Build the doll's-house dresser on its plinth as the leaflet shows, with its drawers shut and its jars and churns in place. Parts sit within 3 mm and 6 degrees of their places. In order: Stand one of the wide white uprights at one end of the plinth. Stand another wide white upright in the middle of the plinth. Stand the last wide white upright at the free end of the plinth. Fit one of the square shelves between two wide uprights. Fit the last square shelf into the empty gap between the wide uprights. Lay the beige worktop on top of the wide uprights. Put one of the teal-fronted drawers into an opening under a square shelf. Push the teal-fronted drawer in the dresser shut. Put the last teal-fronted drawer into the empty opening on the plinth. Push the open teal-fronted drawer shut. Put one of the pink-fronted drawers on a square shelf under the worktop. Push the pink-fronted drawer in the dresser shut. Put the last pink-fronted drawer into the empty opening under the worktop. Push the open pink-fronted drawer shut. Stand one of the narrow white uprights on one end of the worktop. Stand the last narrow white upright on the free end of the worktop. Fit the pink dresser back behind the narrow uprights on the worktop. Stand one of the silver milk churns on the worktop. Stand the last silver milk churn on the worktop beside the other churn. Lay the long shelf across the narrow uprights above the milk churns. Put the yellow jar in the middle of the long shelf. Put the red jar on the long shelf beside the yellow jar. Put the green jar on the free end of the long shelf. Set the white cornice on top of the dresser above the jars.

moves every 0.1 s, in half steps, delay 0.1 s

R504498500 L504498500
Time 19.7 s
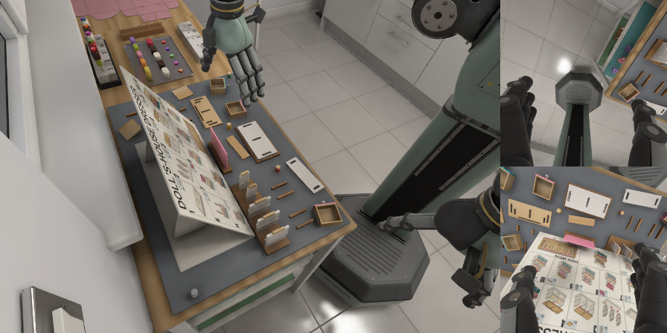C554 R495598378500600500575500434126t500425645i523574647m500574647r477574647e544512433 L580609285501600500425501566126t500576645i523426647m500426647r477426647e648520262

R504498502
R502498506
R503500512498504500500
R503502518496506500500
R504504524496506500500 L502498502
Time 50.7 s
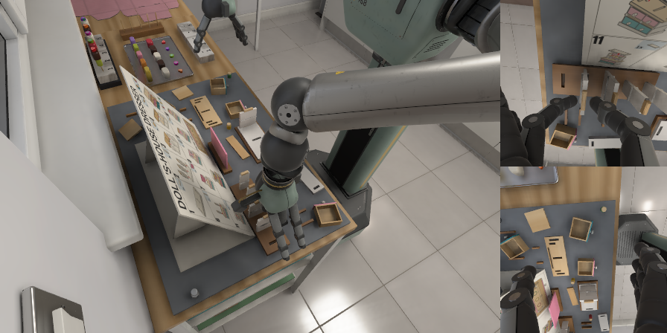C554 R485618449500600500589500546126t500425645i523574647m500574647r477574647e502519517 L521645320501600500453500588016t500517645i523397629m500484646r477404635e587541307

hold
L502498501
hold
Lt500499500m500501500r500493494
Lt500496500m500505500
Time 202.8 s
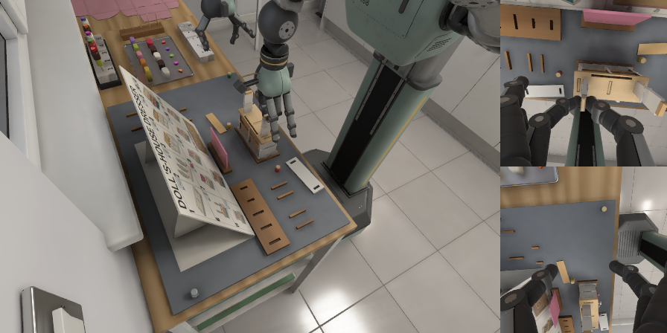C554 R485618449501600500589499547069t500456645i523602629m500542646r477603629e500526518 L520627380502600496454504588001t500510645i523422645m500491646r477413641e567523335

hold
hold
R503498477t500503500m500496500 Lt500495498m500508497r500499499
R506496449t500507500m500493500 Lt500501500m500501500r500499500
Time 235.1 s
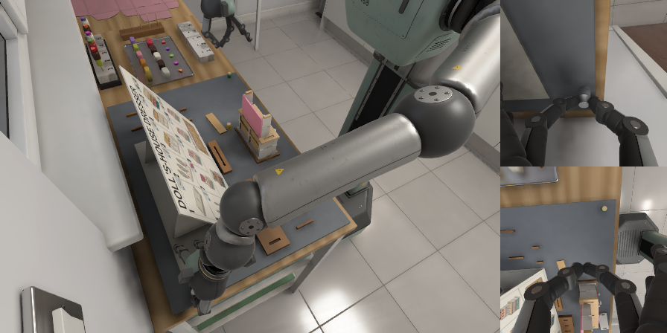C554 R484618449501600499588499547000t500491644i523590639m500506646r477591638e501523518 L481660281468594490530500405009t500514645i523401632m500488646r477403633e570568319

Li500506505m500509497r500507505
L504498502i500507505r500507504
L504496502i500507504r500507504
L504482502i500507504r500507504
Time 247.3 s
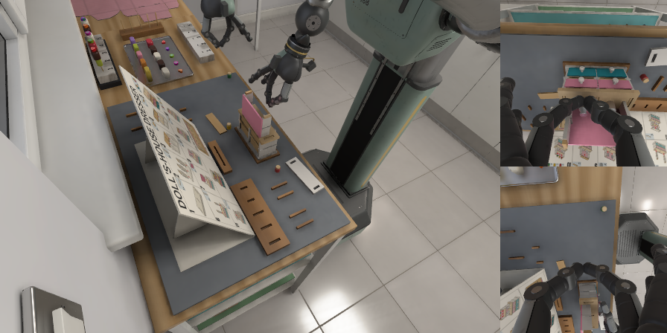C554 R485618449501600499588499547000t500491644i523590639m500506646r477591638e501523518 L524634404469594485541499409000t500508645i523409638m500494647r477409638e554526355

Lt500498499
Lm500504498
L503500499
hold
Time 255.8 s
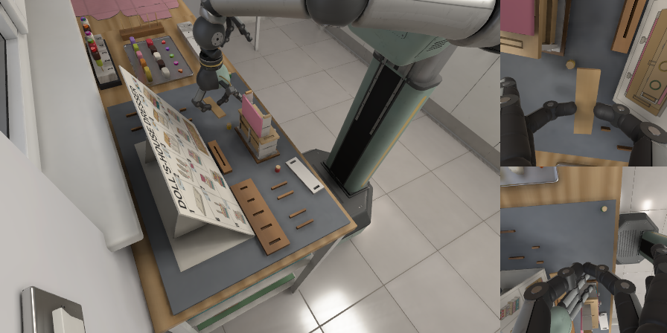C554 R484618449501600499588499547000t500491644i523590639m500506646r477591638e501523518 L483645410501600499418500443020t500521629i523409639m500484630r477411640e542549373

L518396478500502500500i500505503r500499499e523414485
L532408460m500510495r500501501e532418465
L548434437501502498500i500503502r500504503e536438438
L560458418502504496500i500503502e540458417
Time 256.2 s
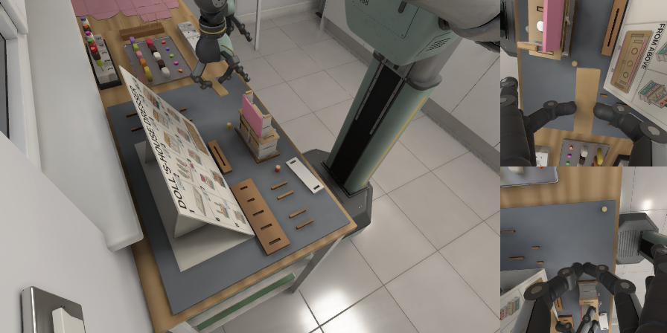C554 R484618449501600499588499547000t500491644i523590639m500506646r477591638e501523518 L486623406500600499417499444019t500521629i523413641m500484631r477411640e548531368

L566482410i500503502r500501501e543474407
L567494409502504496500i500502501r500498499
L567502409502504496500
Rm500497498 L567504409502504496500
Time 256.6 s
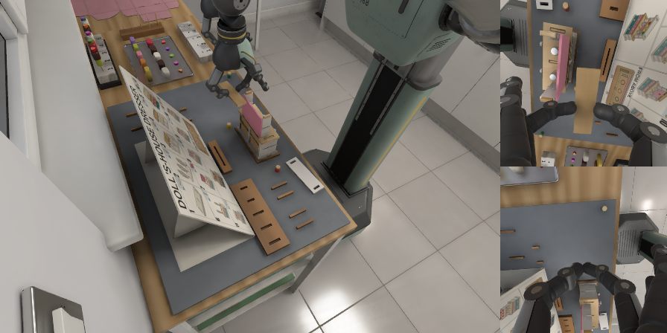C554 R484618449501600499588499547000t500491644i523590639m500506646r477591638e501523518 L499618387502600500416502446019t500521629i523415643m500484631r477413641e558523348

L566512410501504498500i500501500
L568522411501504498500
Rm500497499 L564534414501504498500i500502501
L563546416501504498500i500503501e551520441
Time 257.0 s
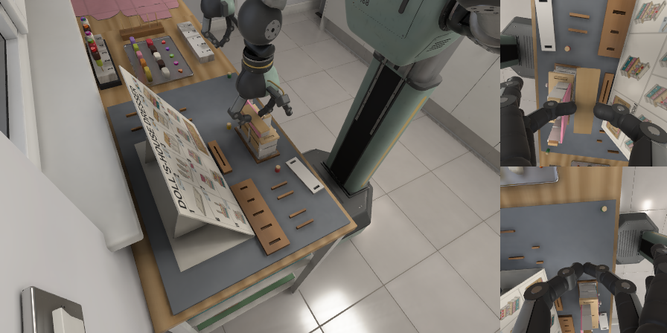C554 R484618449501600499588499547000t500491644i523590639m500506646r477591638e501523518 L513620368503600501414504449019t500521629i523417643m500484631r477411640e571524329

L560556423e544534444
L554564429501502498500
L554572429i500503501
L553572433501502498500
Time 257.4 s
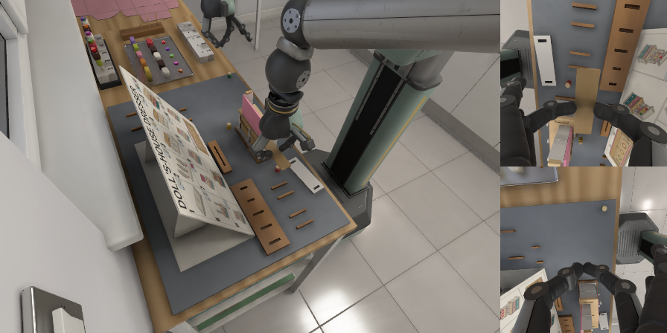C554 R484618449501600499588500547000t500491644i523590639m500506646r477591638e501523518 L526633351505600502413505451019t500521629i523420644m500484631r477411640e582531316

L554574433501504498500
L553572435e540548466
L551568436498502499500e541556467
L544562444e540556471
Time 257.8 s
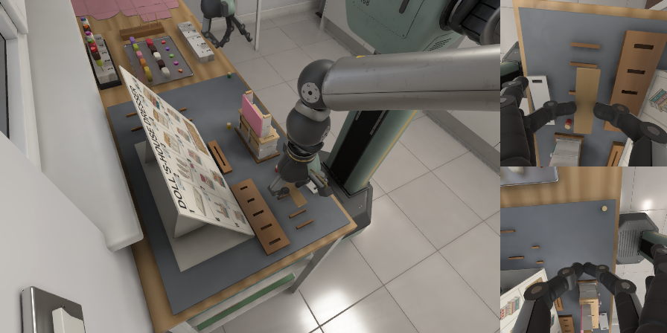C554 R484618449501600499588499547000t500491644i523590639m500506646r477591638e501523518 L538649336506600503412507453019t500521629i523422645m500484631r477411640e592540307

L530554464500500500500e523546482
L516542481
L505524494
L502506501
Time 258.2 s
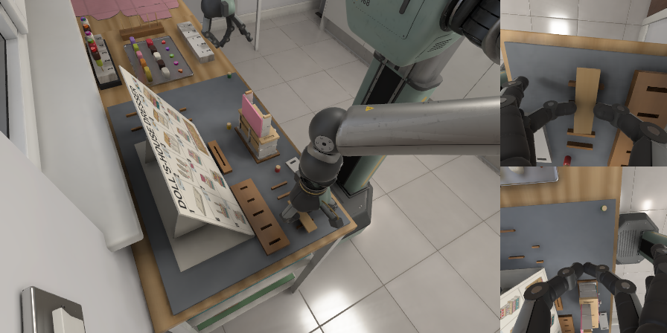C554 R485618449501600499588500547000t500491644i523590639m500506646r477591638e501523518 L544661327507600503412507453019t500521629i523422645m500484631r477411640e598550303

hold
Rm500496498
hold
hold
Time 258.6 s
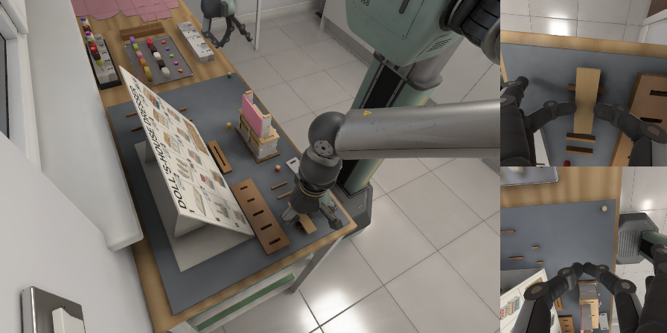C554 R485618449501600499588499547000t500491644i523590639m500506646r477591638e501523518 L544662327507600503412507453019t500521629i523422645m500484631r477411640e598551303

Rm500496499
L501498503
hold
L501498503
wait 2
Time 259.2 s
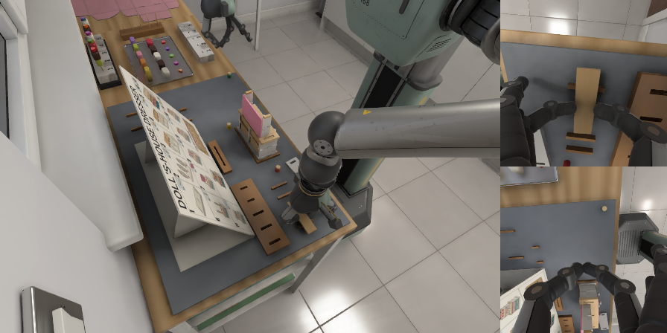C554 R485618449501600499588499547000t500491644i523590639m500506646r477591638e501523518 L544662328507600503412507453019t500521629i523422645m500484631r477411640e598551303

L503502499500502504500
L504506500500502509500
L504508500
L502506501
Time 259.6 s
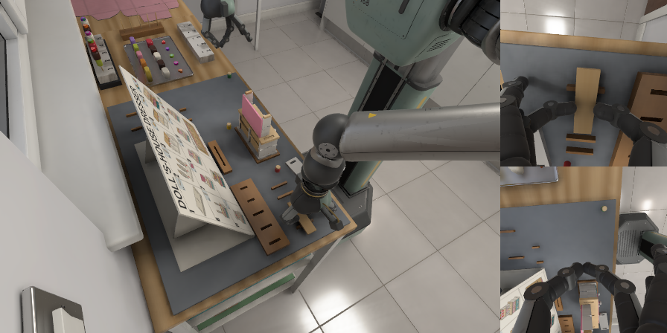C554 R484618449501600499588499547000t500491644i523590639m500506646r477591638e501523518 L544663328503600503411504454019t500521629i523422645m500484631r477411640e600551302

L502504501
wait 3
Lt500497499m500506498
Lt500500501m500501500
Rm500497498 Lt500501500m500499500
hold
Lt500502500m500498500
Lt500502500m500498500
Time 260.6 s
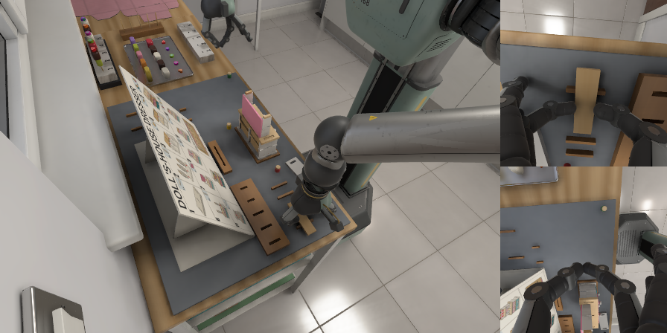C554 R485618449501600499588499547000t500491644i523590639m500506646r477591638e501523518 L544664327503600503411504454020t500521629i523422645m500483631r477411640e600552302

Lt500506500i500498499m500493500r500499499
Lt500509500i500488494m500491500r500493495
Lt500506500i500483491r500490492
Lt500502500i500486492
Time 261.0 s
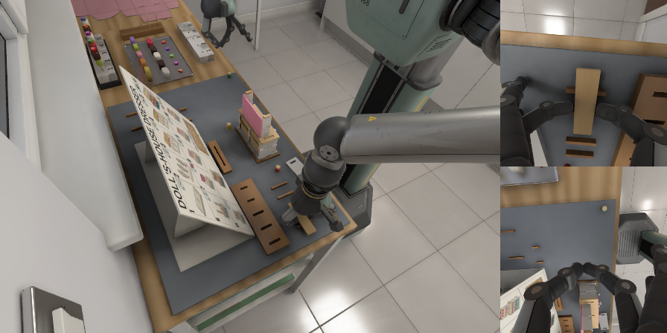C554 R485618449501600499588499547000t500491644i523590639m500506646r477591638e501523518 L545664327503600503411504454030t500526629i523419644m500478631r477410639e600552302

Li500488491
Li500492494r500495496
Li500492494r500495496
Lr500496497
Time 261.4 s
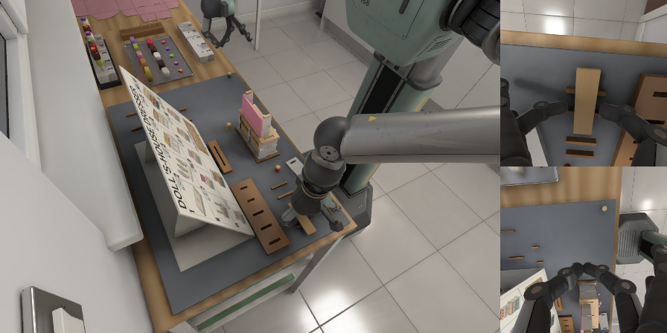C554 R485618449501600499588499547000t500491644i523590639m500506646r477591638e501523518 L545664327503600503411504454037t500528629i523403633m500473631r477405636e600552302

L502490501i500498498r500496496
L502478501i500499499r500496496
L501468503i500498498
L501468503i500497497r500497498
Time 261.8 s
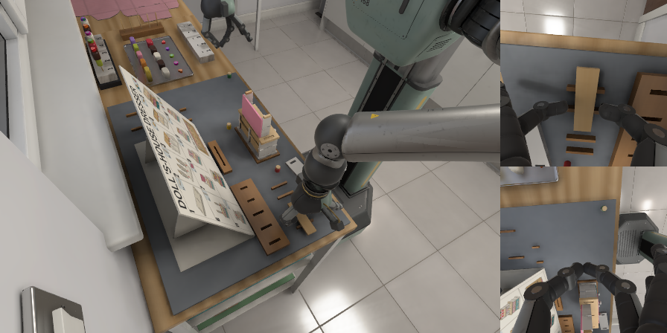C554 R484618449501600499588499547000t500491644i523590639m500506646r477591638e501523518 L544662327503600503411504454037t500528629i523400631m500473631r477401633e601551302

L502476501
L503488499r500496496
hold
Lr500498498
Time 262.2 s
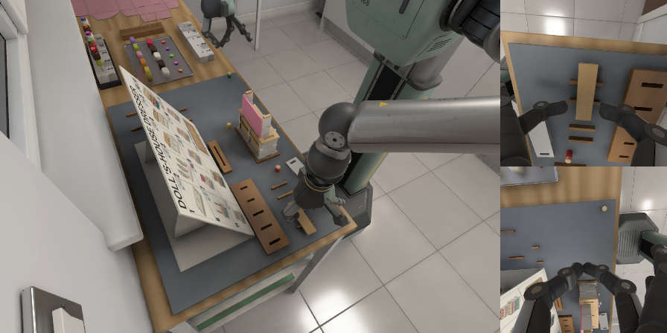C554 R485618449501600499588500547000t500491644i523590639m500506646r477591638e501523518 L545657327503600503411504454037t500528629i523400631m500473631r477399631e602549302

L501498503
Lt500502502m500499501
Lt500511510m500489510
Lt500526517m500471516
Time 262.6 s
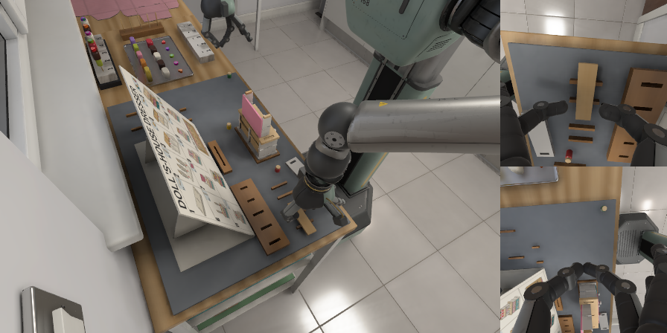C554 R485618449501600499588499547000t500491644i523590639m500506646r477591638e501523518 L544657328503600503411504454038t500529630i523400631m500473632r477397629e602549302

Lt500541515m500463515
Lt500538508m500468507
Lm500478500
Lt500513498
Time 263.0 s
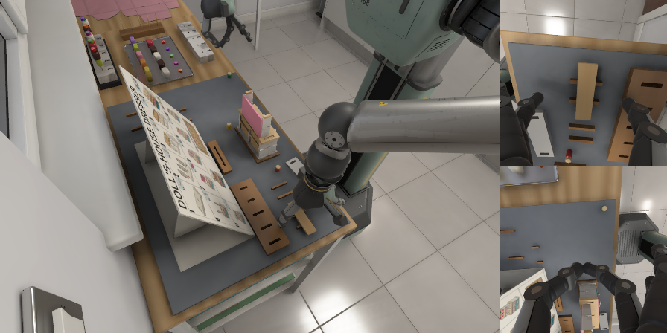C554 R485618449501600499588499547000t500491644i523590639m500506646r477591638e501523518 L544657328503600503411504454116t500568647i523400631m500434648r477397629e602549302

hold
hold
L504496502498484504500t500497500i500498498m500504500
L504494502496466507500t500493500m500507500
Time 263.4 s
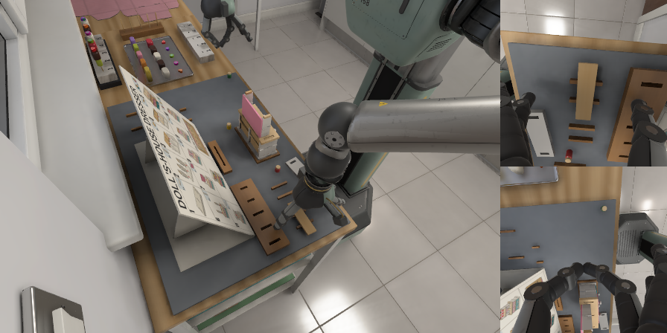C554 R485618449501600499588499547000t500491644i523590639m500506646r477591638e501523518 L544657328502600503412503453126t500576645i523400631m500427647r477397629e602549302

L505492503495448509500t500490500m500510500
L507490504495432509500t500491499i500497497m500504500e516502495
L507490504496424512500t500498499m500504500e522502493
L506490505497422514500t500499499e524506492
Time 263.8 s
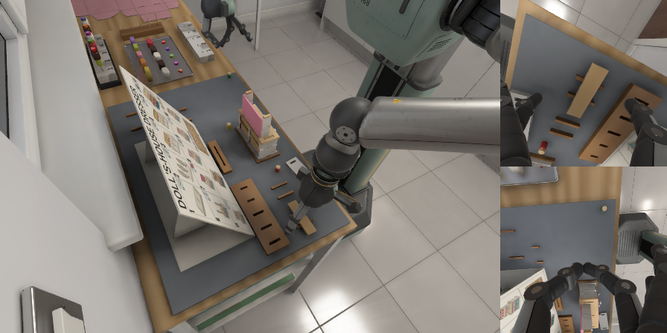C554 R485618449501600499588500547000t500491644i523590639m500506646r477591638e501523518 L545656328496600499440496420112t500565646i523401632m500436647r477397629e606550300

L506490505501422516500t500499500e523508494
L506490505503422517500t500500501m500502500
L506488505504422518500t500495501i500498498m500509501r500503503
L507490504504424518500t500499500i500496497m500499500r500500501
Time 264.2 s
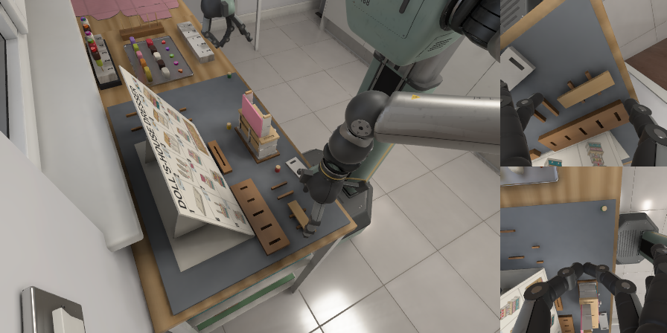C554 R485618449501600499588499547000t500491644i523590639m500506646r477591638e501523518 L546654329486599493495492400110t500566645i523401632m500438647r477397629e612551299

Rm500496499 L507490504507432517500t500496500i500497497m500505501r500501501
L506494505508444515500t500500499i500496496m500496499r500499499e512502499
L505506503504462509500i500498498e503504499
L504516502502480505500
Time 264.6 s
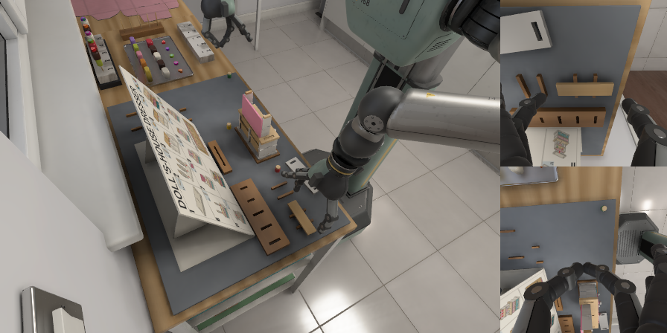C554 R485618449501600499588499547000t500491644i523590639m500506646r477591638e501523518 L547653329478597489541499409104t500563645i523398630m500441647r477399631e617553298

L502512501501492503500
L502504501
hold
hold
L502516501
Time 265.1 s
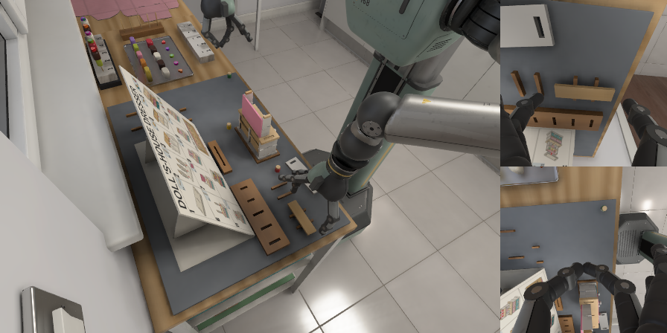C554 R485618449501600499588499547000t500491644i523590639m500506646r477591638e501523518 L547655329478597488547500412107t500563645i523397629m500438647r477399631e617555298

L502534501
L504538502
L503528499
L502516501
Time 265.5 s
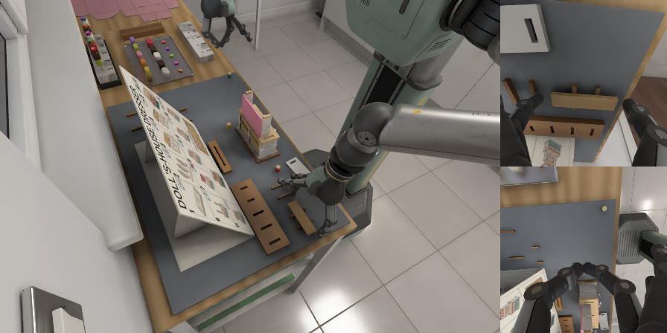C554 R485618449501600499588499547000t500491644i523590639m500506646r477591638e501523518 L547661329478597488547500412107t500563645i523397629m500438647r477399631e615557298

L504504502
hold
hold
Lt500498500m500502500
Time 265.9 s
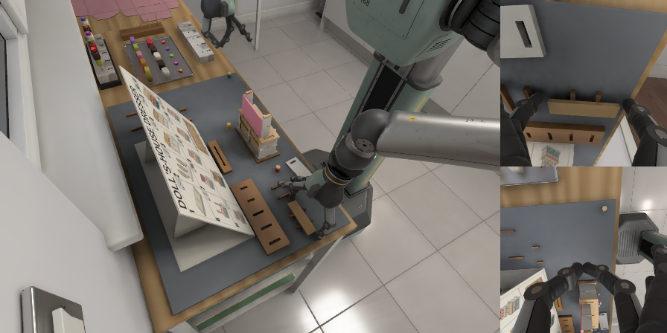C554 R485618449501600499588500547000t500491644i523590639m500506646r477591638e501523518 L547663329478597488547500412107t500563645i523397629m500438647r477399631e615559298

Lt500494500m500505500
Lm500505500
Lt500496500m500505500
Lt500498500m500505500
Lt500498500m500505500
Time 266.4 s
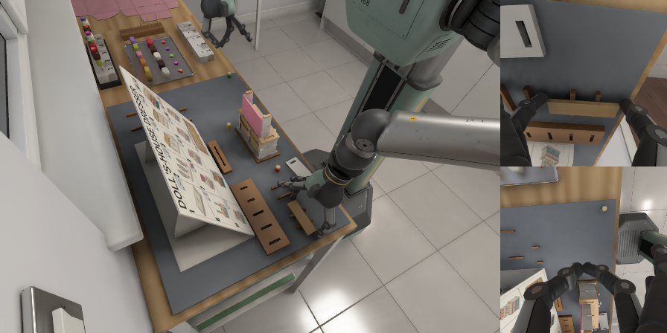C554 R485618449501600499588499547000t500491644i523590639m500506646r477591638e501523518 L547663329478597488547500412096t500558645i523397629m500444646r477399631e615559298

Lm500505500
Lt500500501m500503500
Lt500496501i500503503m500510501r500500499
Lt500490501i500506505m500516501r500503503
Lt500488501m500518501r500506505
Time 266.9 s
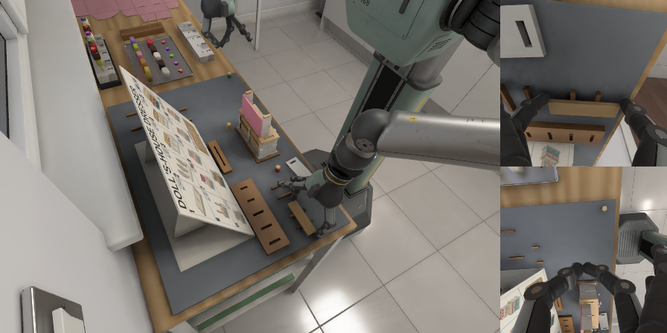C554 R485618449501600499588499547000t500491644i523590639m500506646r477591638e501523518 L547663329478597488547500412094t500559645i523398629m500447646r477399631e615559298

Lt500486501i500506505m500518500r500507505
Li500506505r500507505
Li500507505r500506504
Rm500497498 Li500507505r500507504
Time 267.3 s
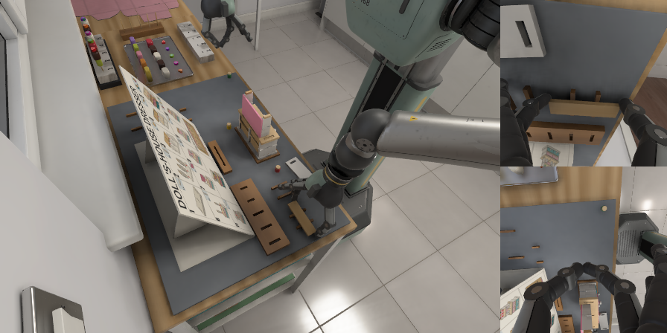C554 R485618449501600499588499547000t500491644i523590639m500506646r477591638e501523518 L547663329478597488547500412092t500558645i523404635m500448647r477407637e615559298

L502496501r500507504
L500484500i500506503r500506504
Rm500497499 L501468503r500506503
L498454513e492474503
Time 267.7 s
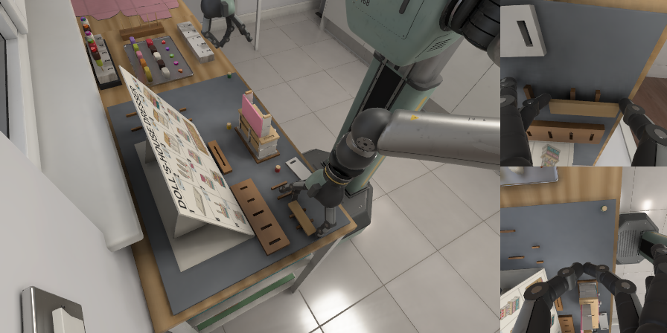C554 R485618449501600499588499547000t500491644i523590639m500506646r477591638e501523518 L547661329478597488547500412092t500557645i523411640m500448647r477415642e616558298

L492440525i500506503r500502501e479468505
L486426545i500506503r500503501e466458510
L482416558e452450516
L479410563e447442520
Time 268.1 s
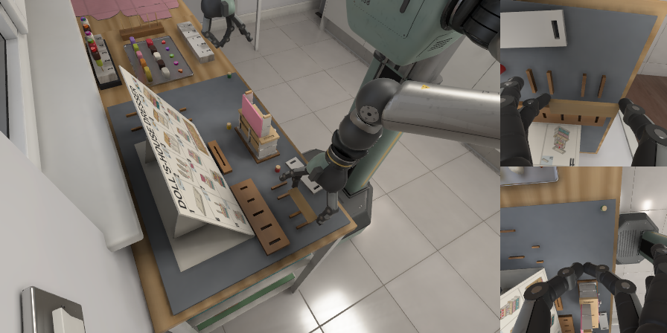C554 R485618449501600499588499547000t500491644i523590639m500506646r477591638e501523518 L545649334477597488547500412092t500557645i523418643m500448647r477418644e613551299

L479408568i500502501r500502501e442426529
L479412572e439416541
L476420578500502500500e440410552
L471432586e433412565
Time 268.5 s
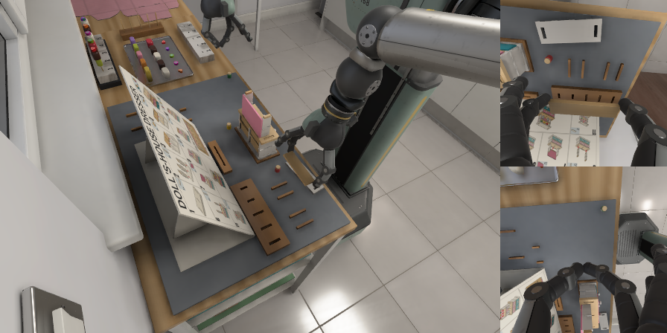C554 R484618449501600499588499547000t500491644i523590639m500506646r477591638e501523518 L541630348477597488547500412092t500557645i523421645m500448647r477422645e601536305

L470446593e429432569
L463462598e421456572
L458476600e421458583
L454490602e422460595
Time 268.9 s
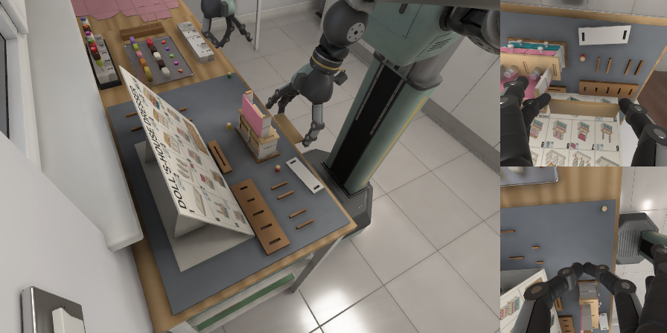C554 R485618449501600499588499547000t500491644i523590639m500506646r477591638e501523518 L533618368477597487546499411092t500557645i523422645m500448647r477422645e585520320

Rm500496498 L452500599e424480591
L458506586e433500578
L466510570e448508563
Rm500496499 L479518545502500501500
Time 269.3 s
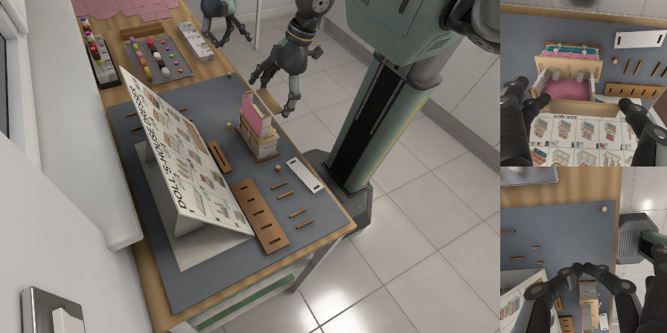C554 R484618449501600499588500547000t500491644i523590639m500506646r477591638e501523518 L523617389478597487546499411092t500557645i523422645m500448647r477422645e569515340

L493524519
L499516502
L501504498
hold
